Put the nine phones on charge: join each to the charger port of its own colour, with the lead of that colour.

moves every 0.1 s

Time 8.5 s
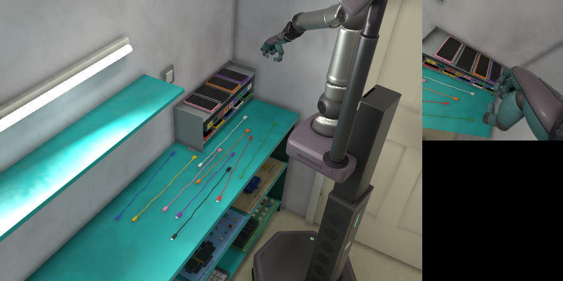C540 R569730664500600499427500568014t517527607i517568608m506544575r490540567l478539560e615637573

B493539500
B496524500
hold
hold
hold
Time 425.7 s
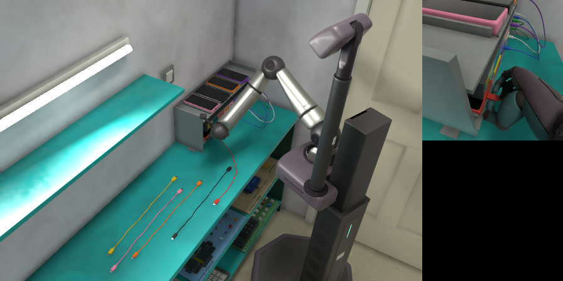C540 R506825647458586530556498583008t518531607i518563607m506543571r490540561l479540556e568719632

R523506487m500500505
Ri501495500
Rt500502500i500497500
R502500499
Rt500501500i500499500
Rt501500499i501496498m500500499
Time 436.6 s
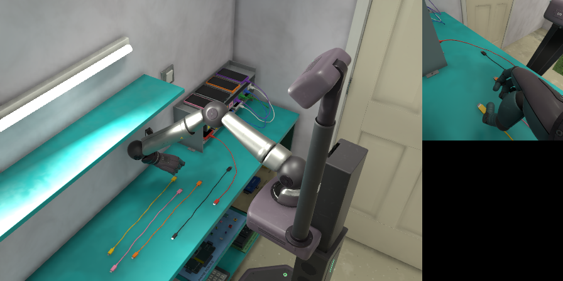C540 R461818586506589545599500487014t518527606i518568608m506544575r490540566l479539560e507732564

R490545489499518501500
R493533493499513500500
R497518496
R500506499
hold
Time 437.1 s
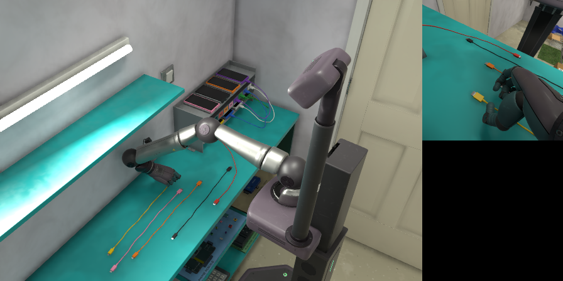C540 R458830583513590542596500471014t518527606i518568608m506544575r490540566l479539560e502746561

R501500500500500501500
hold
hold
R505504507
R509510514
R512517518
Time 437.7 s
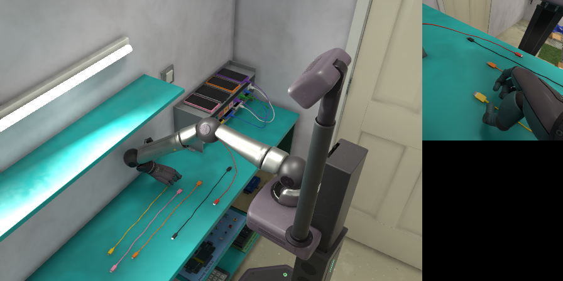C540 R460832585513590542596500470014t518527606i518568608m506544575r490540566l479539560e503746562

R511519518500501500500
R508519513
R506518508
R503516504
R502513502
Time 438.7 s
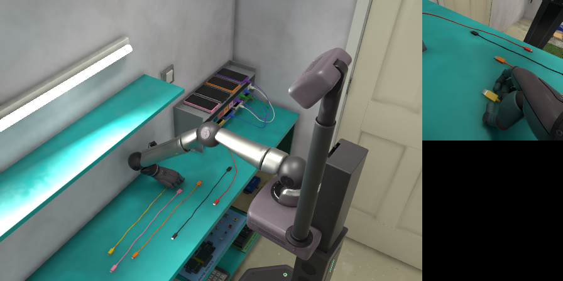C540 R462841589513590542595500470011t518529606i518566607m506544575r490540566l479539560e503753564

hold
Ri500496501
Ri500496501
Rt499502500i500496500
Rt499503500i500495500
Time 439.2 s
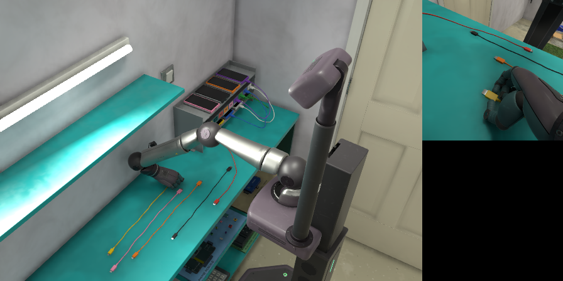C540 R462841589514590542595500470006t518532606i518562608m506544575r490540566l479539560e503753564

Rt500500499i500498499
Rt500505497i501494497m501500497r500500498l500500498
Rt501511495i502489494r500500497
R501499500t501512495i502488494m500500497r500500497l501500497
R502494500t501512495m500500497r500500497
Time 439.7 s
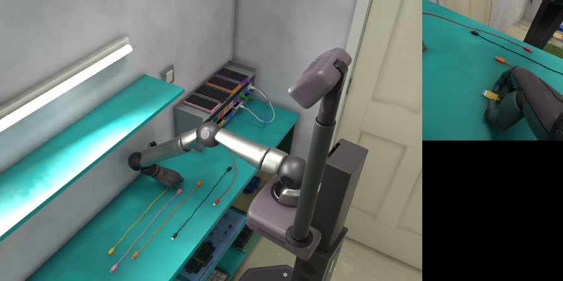C540 R462841589513590542595500470004t518533605i518561607m506544571r490540563l479539557e503753564

R502486500t501513494i502487494m500500497r500500497l501501498
R502474500t501511495i502489495m500500497r500500497l500500498
R501471500t501507497i502492497m500500497r500500497l500500498
R501479500t500505497i501494497m500500497l500500498
R501489500m500500497r500501497l500501498
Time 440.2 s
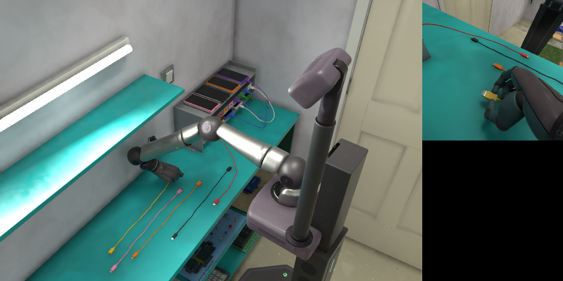C540 R462833589513590542595500470004t518533606i518560608m507544566r490540559l479540554e504747565

Rm500500497l500501498
Rt501505498l500501498
hold
R502498502500499500500m500501499r499501499l500501499
R505494510500492500500
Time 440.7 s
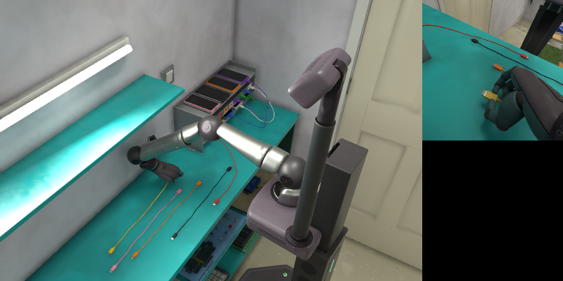C540 R462833590513590542595500470004t518533606i518560608m507545563r490542556l478541551e504746565

R508488520500485500500
R510483527500479500500r500502499
R510480531500476501500
R509480532500475500500
R508479534500475500500
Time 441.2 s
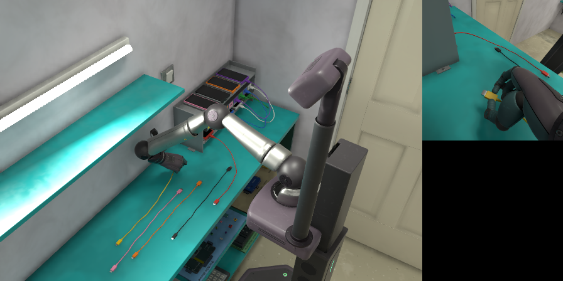C540 R465826600500590544600500499005t518533606i518560608m506545563r490543556l478542551e510736570

R507478535500475500500
R506476536500475500500
R505475536500475500500
R505475536500475500500
R505475535500476500500
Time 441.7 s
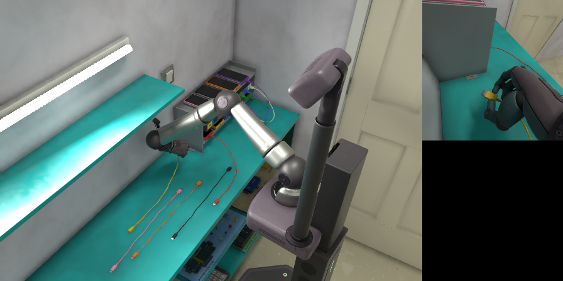C540 R466817615485590541594500533005t518533606i518560608m506545563r490543556l478542551e519723574

R506473534500476500500
R511469532500475500500
R518463529501475500500
R526456524501475501500
R533451520501476501500
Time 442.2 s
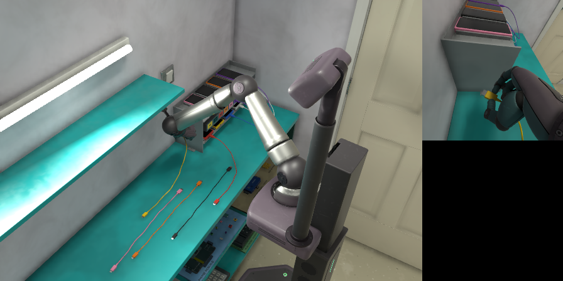C540 R472804626472590534578500563005t518533606i518560608m506545563r490543556l478542551e534709576

R537448517500477500500
R540448517500477500500
R543452518500481500500
R547457521500486500500
R551464524500491500500
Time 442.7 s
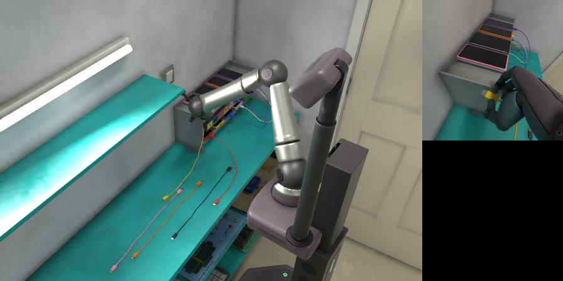C540 R488785633464590526558500581005t518533606i518560608m506545563r490543556l478542551e557690571

R553469526500494500500
R555474526500496500500
R557479523500497500500
R558493513500498500500
R558508502500498500500
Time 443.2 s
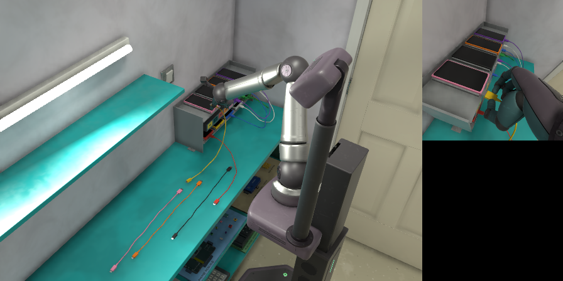C540 R510777642463590524554500584005t518533606i518560608m506545563r490543556l478542551e573682562

R553526492e519494490
R544538487e512501501
R524549490e503513520
R504555495
R486557503
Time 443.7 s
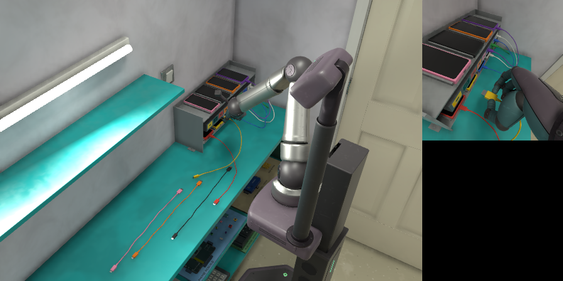C540 R522793639462590523553500585005t518533606i518560608m506545563r490543556l478542551e578683564

R476554507
R473545510
R475535511
R483521508
hold
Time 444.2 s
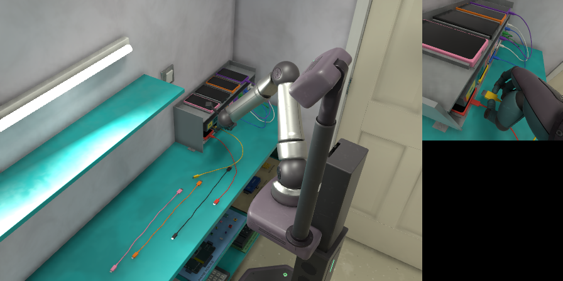C540 R513809643462590523553500585005t518533606i518560608m506545563r490543556l478542551e570696579

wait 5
R500499499
hold
hold
R500498499501494500500
R500497499502489499500
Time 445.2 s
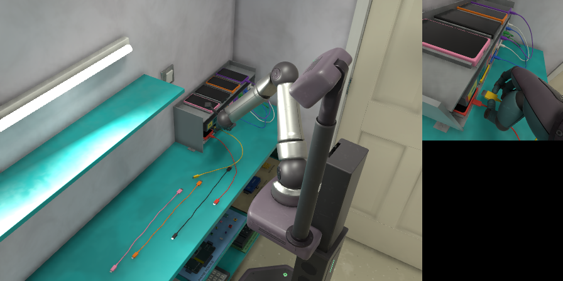C540 R512809643462590523552500585005t518533606i518560608m506545563r490543556l478542551e569697580

R495497502
R490498505501493500500e501504504
R488499507e498506505
R490499506500499500500e497506505
R493499504
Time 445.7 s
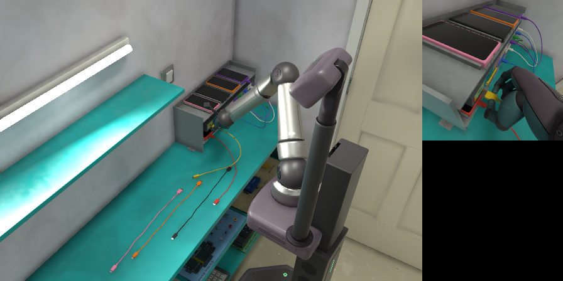C540 R509809645461590520544499590005t518533606i518560608m506545563r490543556l478542551e570698581

R494499502
R495499502500501500500
R495499501
R495499501t500506497i501493496
Rt501507497i502492496
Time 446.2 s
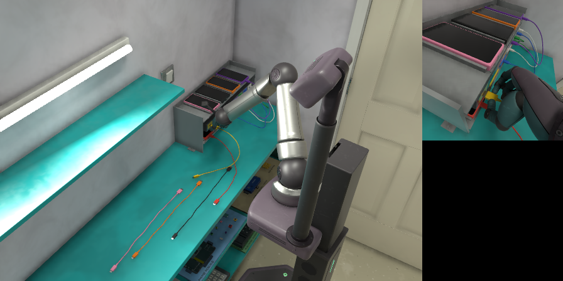C540 R507809646461590521545499589005t517533606i518560608m506545563r490543556l478542551e569699581

Rt501509496i502491495
Rt502510495i502489494
Rt502511494i502488493
Rt502513494i503487493
hold
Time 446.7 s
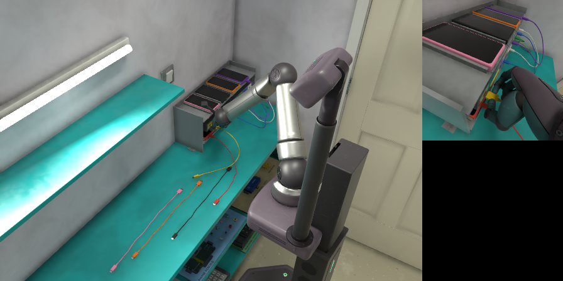C540 R507809646461590521545499589004t518534606i519560608m506545563r490543556l478542551e568699582

hold
Ri499486491
hold
hold
hold
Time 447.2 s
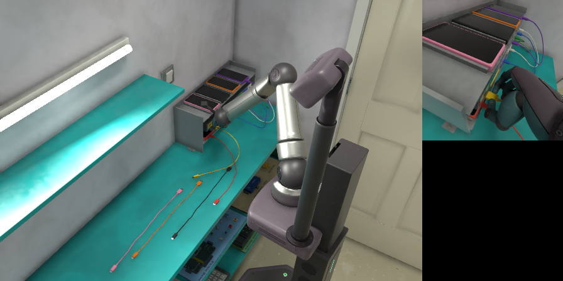C540 R506809646461590521545499589004t518534606i518560608m506545563r490543556l478542551e568699582

hold
hold
hold
R498500497499507502500t502516491i503484490
R498500496498513504500t503524484i505477483r500499501
R496500496498513504500t504527482i506474480
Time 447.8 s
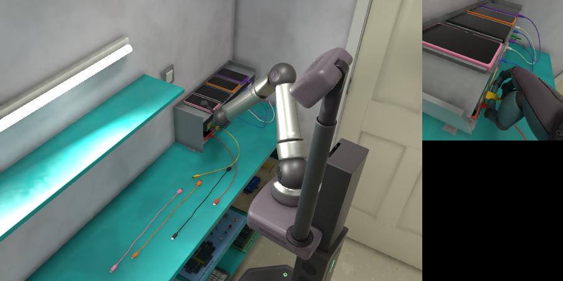C540 R506809646461589523552501585004t518534606i519561608m506545563r490543556l478542551e568699582

R494499497499509502500t504527481i505473479
Rr500501500
Rt504528480
hold
hold
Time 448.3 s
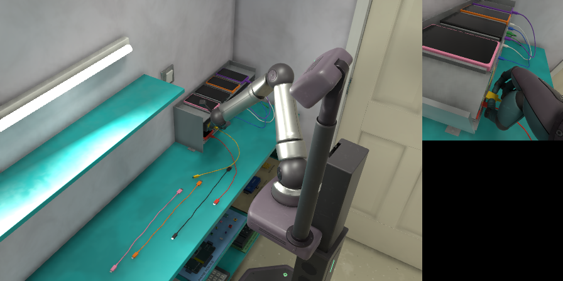C540 R506809646462589525557502582004t518534607i518561608m506545563r490543556l478542551e566700582

hold
R497499499
hold
R498499500500497500500
R499499500500493500500
R497499501
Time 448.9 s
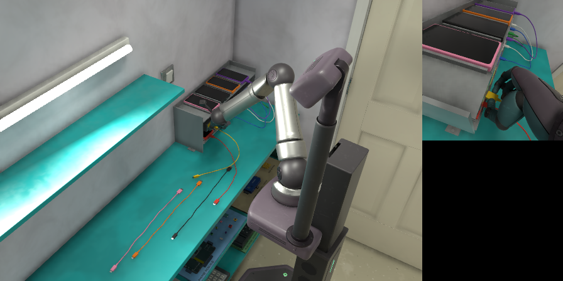C540 R506809646461589523554502584004t518534607i518561608m506545563r490543556l478542551e566700582

R494499501500496501500
R493499501
hold
R493499500500500500500
hold
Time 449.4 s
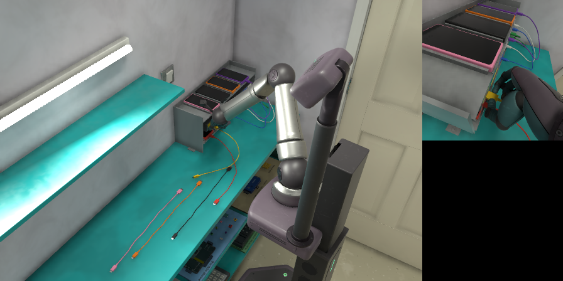C540 R505809647460589523553502585004t518535607i518561608m506545563r490543556l478542551e567700582

hold
hold
R493499501500496501500
R492499502500494501500
R492499502500494501500
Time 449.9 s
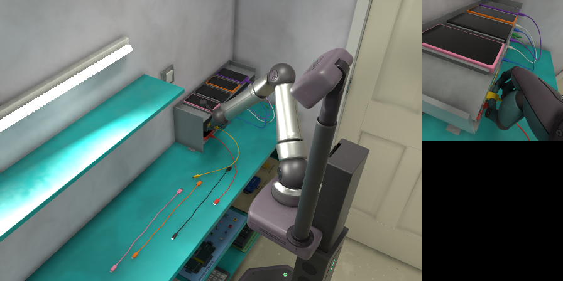C540 R505809647459589522551502586003t517535607i518561608m506545563r490543556l478542551e567700582

hold
hold
hold
R496499501501496499500t504521485i505477485
R499498501502494498500t501508496i501491496
Rt500499500i500501500
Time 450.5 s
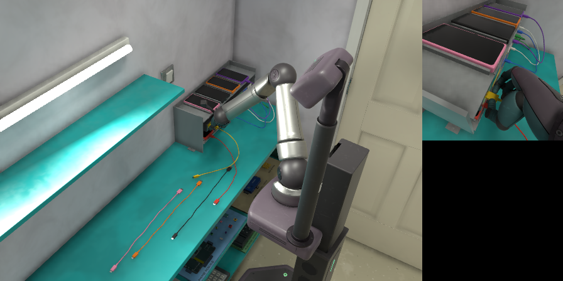C540 R505809647459589521546501589004t517534607i518561608m506545563r490543556l478542551e568700582

R499498501502497499500t500497501i500503500
Rt500495501i499505500
hold
Rt500497499m500499503r500499502l500499501
Rm500499507r500498506l501497503
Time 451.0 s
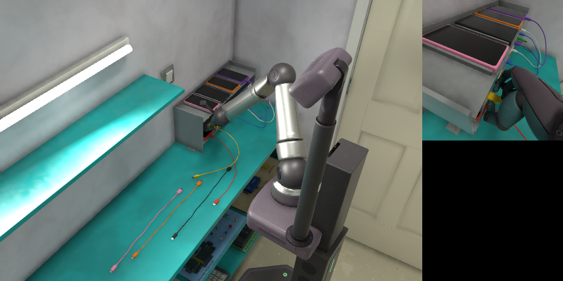C540 R505809647459589521545499589011t517529607i517566608m507544565r490543558l478541552e568699582

Rm500498507r500499504l501498505
R502500499m500500506r500497504l500499503
R507500495m500500504r500498504l500500502
R513500492m500500503l500500502
R518500489
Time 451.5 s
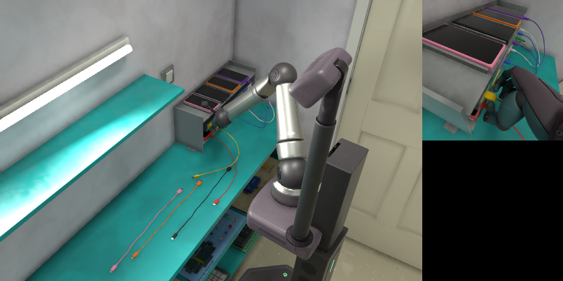C540 R507809646460589521545499589011t517529606i517566608m507543573r490540564l478539557e569699581

R519500488i500499499m500500501r500501502l500500502
R514500490
R508499494l500500502
hold
Rl501500501
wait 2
